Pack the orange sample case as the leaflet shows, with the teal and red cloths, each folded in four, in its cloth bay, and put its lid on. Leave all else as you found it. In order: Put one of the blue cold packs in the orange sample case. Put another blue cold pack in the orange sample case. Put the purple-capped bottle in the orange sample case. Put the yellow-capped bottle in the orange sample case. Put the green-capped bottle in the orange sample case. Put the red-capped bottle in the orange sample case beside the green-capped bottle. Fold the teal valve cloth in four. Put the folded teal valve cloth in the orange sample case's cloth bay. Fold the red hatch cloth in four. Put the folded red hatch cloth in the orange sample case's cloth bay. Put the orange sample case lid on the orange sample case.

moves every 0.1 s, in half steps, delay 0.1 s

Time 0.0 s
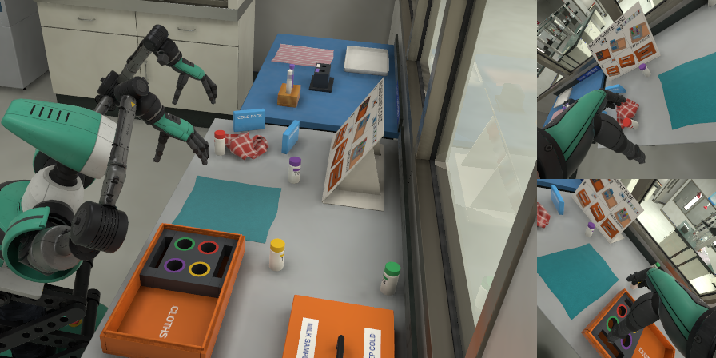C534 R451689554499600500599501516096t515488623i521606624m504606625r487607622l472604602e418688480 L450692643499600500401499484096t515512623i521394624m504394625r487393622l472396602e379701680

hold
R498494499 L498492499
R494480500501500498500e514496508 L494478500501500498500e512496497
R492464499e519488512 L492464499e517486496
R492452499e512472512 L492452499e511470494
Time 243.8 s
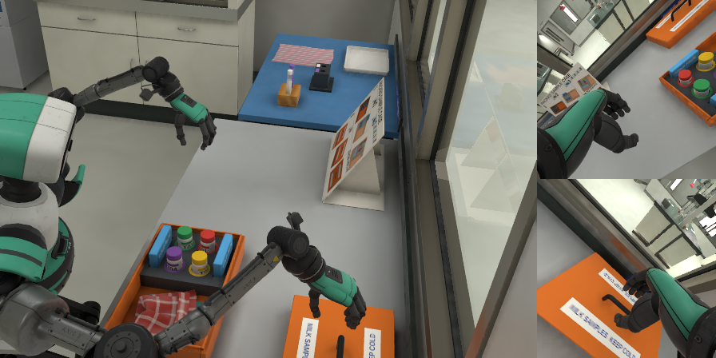C534 R544713444499600500600501500048t515516624i521578625m504578625r488578621l472581609e453685393 L456695583500600500404500527044t515483624i521424625m504424625r488423622l472422609e360685608

R538526471
R521524485
R509514495
hold
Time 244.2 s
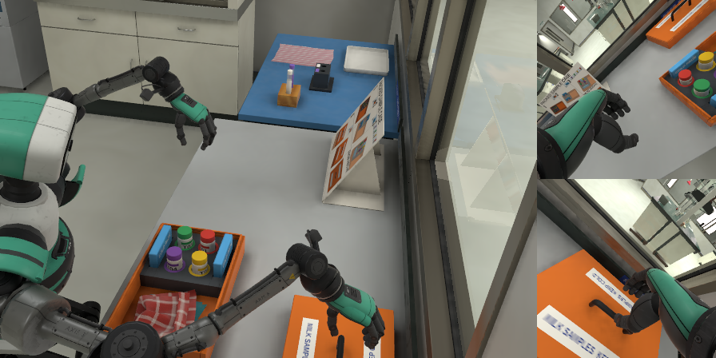C534 R550718439500600500600500498048t515516624i521578625m504578625r488578621l472581609e454687395 L456695583500600500404500527044t515483624i521424625m504424625r488423622l472422609e360685608

R500498500500502500500
hold
hold
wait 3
R499498502
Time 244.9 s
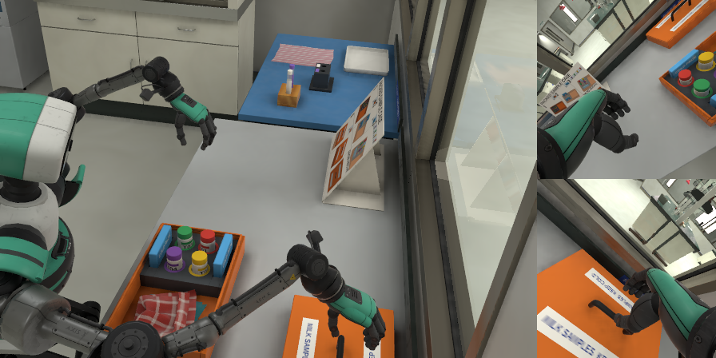C534 R550718439500600500600500497048t515516624i521578625m504578625r488578621l472581609e454686395 L456695583500600500404500527044t515483624i521424625m504424625r488423622l472422609e360685608

hold
hold
hold
R493504497
R483508493
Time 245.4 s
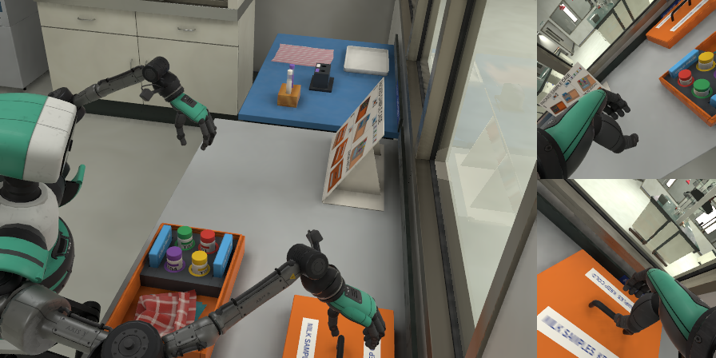C534 R550718440500600500600500498048t515516624i521578625m504578625r488578621l472581609e454687395 L456695583500600500404500527044t515483624i521424625m504424625r488423622l472422609e360685608

R477516488
R473522486
R479530489
R487536495e488508482
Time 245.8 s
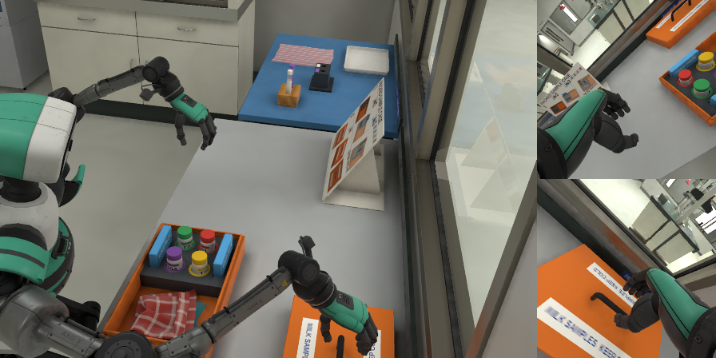C534 R545722437500600500600500497048t515516624i521578625m504578625r488578621l472581609e451689389 L456695583500600500404500527044t515483624i521424625m504424625r488423622l472422609e360685608

R494540500
R498538499
R498532499
R500522500
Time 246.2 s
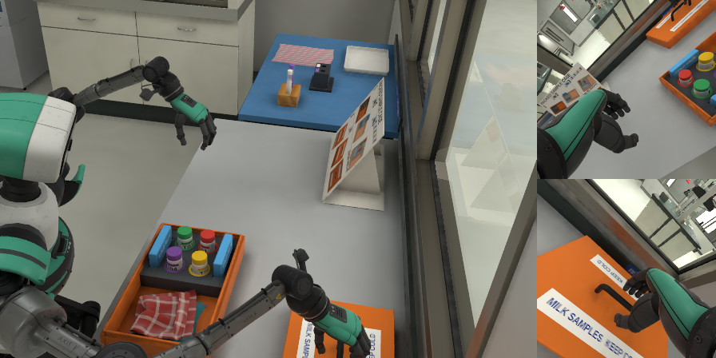C534 R544729437500600500600500497048t515516624i521578625m504578625r488578621l472581609e450691387 L456695583500600500404500527044t515483624i521424625m504424625r488423622l472422609e360685608

R500510500
hold
hold
hold
Rt500505500i500495500m500495500r500495500l500495500
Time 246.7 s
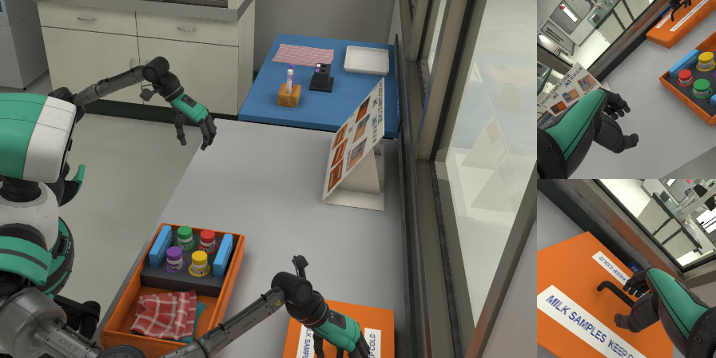C534 R543732437500600500600500498048t515516624i521578625m504578625r488578621l472581609e450692387 L456695583500600500404500527044t515483624i521424625m504424625r488423622l472422609e360685608

hold
Rt500505500i500495500m500495500
Rt500504500i500495500m500495500r500496500l500495500
Rt500504500i500495500m500495500r500496500l500495500
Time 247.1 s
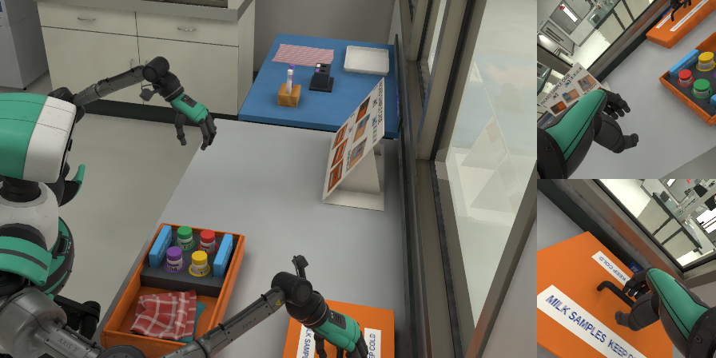C534 R543732437500600500600500498037t515521624i521573625m504573625r488574621l472576609e450692387 L456695583500600500404500527044t515483624i521424625m504424625r488423622l472422609e360685608

Rt500504500i500495500m500495500r500496500l500495500
Rt500504500i500495500m500495500r500496500l500495500
Rt500504500i500495500m500495500r500496500l500495500
Rt500504500i500500499m500495500r500496500l500495500
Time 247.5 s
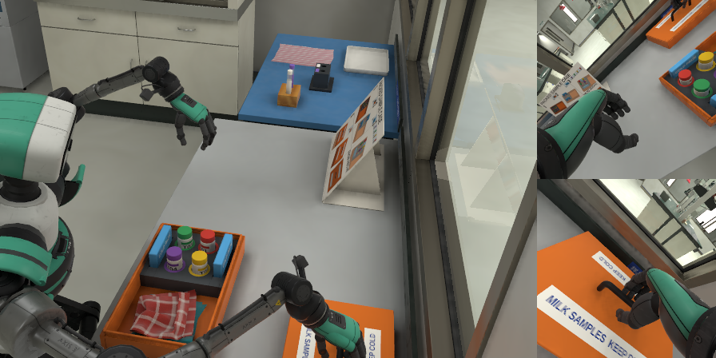C534 R544732437500600500600500498027t515525624i521567626m504566625r488568621l472569609e450692387 L456695583500600500404500527044t515483624i521424625m504424625r488423622l472422609e360685608

Rt500504500i500501500m500495500r500496500l501494500
Rt500505500m500495500r500496500l501494500
Rt500505500m500500499r500496500l500494500
Rt500504500m500501499r500496500l500495500
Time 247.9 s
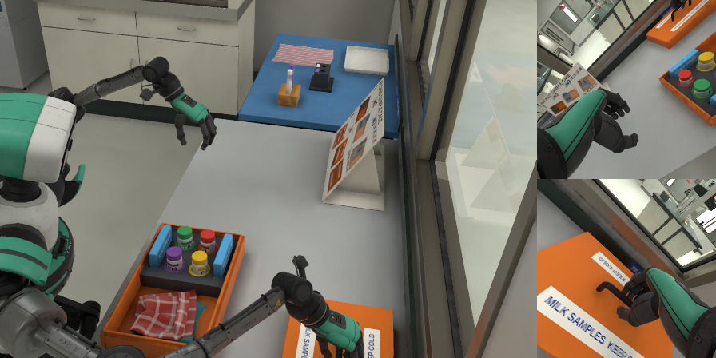C534 R544732437500600500600500498020t515530624i521568626m504562626r488563621l473562609e450692387 L456695583500600500404500527044t515483624i521424625m504424625r488423622l472422609e360685608

Rt500505500r500496500l500495500
Rt500504500r500496500l500494500
Rt500505500r500501500
Rt500505500
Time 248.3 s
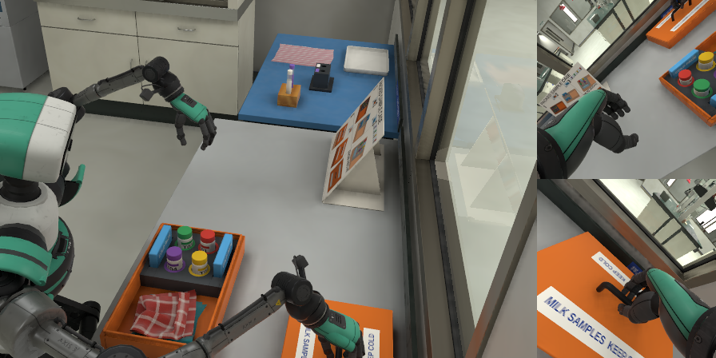C534 R544732437500600500600500498015t515536624i521568626m504564625r488560622l472554609e450692387 L456695583500600500404500527044t515483624i521424625m504424625r488423622l472422609e360685608

Rt500505500
Rt500504498i500496499m500499500l500507500
Rt501515494i500490498m500496499r500499500l500508500
Rt503524488i499486495m500493497r500497499
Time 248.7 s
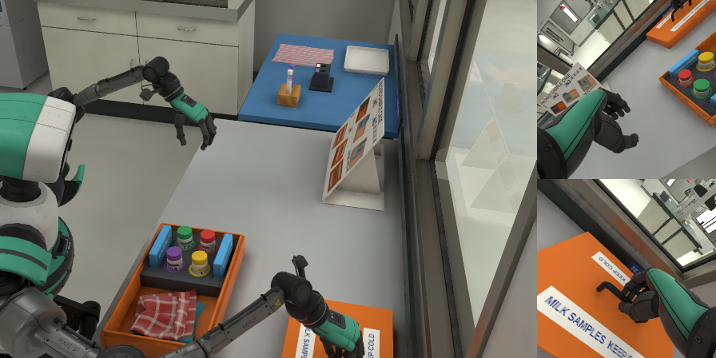C534 R543732437500600500600500498010t516539624i521565625m504563625r488562621l472559609e450692387 L456695583500600500404500527044t515483624i521424625m504424625r488423622l472422609e360685608

Rt503527487i499486496m500492497
Ri499486495r500497499
hold
Rm501492497r500497499
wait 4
R498496499
hold
hold
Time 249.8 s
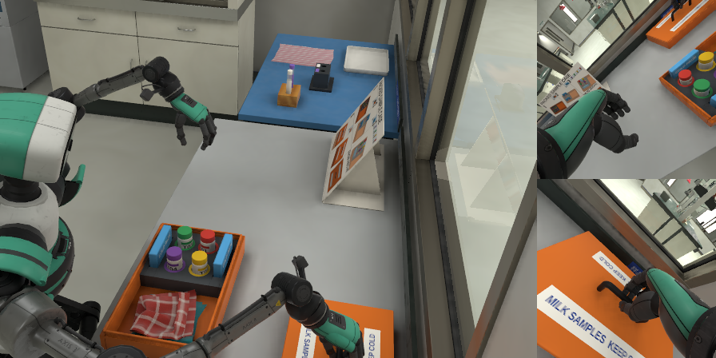C534 R544732437500600500600500498008t516541623i520564625m504562625r487561621l472561609e450692387 L456695583500600500404500527044t515483624i521424625m504424625r488423622l472422609e360685608

R500496500
Rt502525488
R500492500
R497480501 L501502503495502502500
R494460504 L505506509490502504500
R489430506 L510514517482502506500
